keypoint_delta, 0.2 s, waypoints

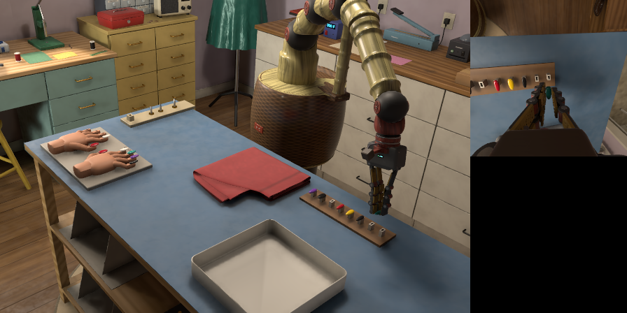R 423 758 1090, 2 98 -21, 64 -18 -75, 13. Camera 1661, 2 49 87, 100 -3 0

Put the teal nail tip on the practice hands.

R465488538508492460498486467
